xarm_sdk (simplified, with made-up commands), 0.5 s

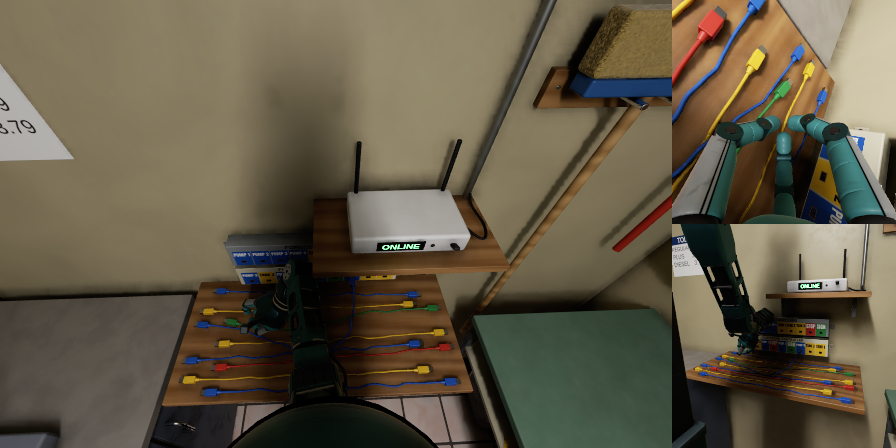R 489 225 957, 25 66 -71, 93 3 36, 12, tips 0 -14 152, 12 7 153, -12 7 153. Base. Camera 110 -2 1733, 68 -2 -73, -3 -100 0
arm.set_servo_cartesian([489.1, 224.8, 957.4, 153.4, -37.3, 108.5])
arm.set_gripper_position(69)
arm.move_thumb(0.0, -14.4, 152.4)
arm.move_index(12.3, 7.1, 152.6)
arm.move_middle(-12.5, 7.2, 152.6)
base.move(0.0, 0.0, 0.0)

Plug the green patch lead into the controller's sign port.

arm.set_servo_cartesian([484.1, 231.6, 922.0, 155.1, -36.0, 115.2])
arm.set_gripper_position(72)
arm.move_thumb(0.0, -14.1, 152.4)
arm.move_index(11.8, 7.4, 152.6)
arm.move_middle(-12.2, 6.8, 152.3)
base.move(-0.1, 0.0, 0.0)
